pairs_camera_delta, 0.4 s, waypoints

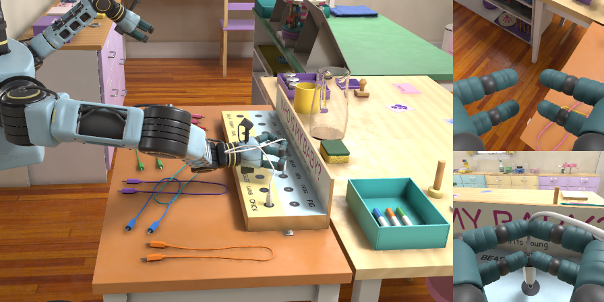R 156 -4 1400, 97 -9 24, 26 41 -88, 0, tips 19 -6 110, 19 7 109, -19 8 109, -19 -9 109. L -266 -386 1905, 58 39 72, 64 34 -69, 18, tips 19 17 109, 19 -17 109, -19 -17 109, -19 17 109. Base. Camera 696, 2 -91 -42

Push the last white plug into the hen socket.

R: position x=+2 y=+8 z=+4 thumb thumb_x=+0 thumb_y=+3 thumb_z=-2 index index_x=+0 index_y=-5 index_z=-3 middle middle_x=+0 middle_y=-4 middle_z=-2 ring ring_x=+0 ring_y=+4 ring_z=-3 | L: rotation rx=-0.1 ry=+0.0 rz=+0.0 thumb thumb_x=+0 thumb_y=+0 thumb_z=+0 index index_x=+0 index_y=+0 index_z=+0 middle middle_x=+0 middle_y=+0 middle_z=+0 ring ring_x=+0 ring_y=+0 ring_z=+0 | base forward=+0 left=+0 turn_left=+0.0
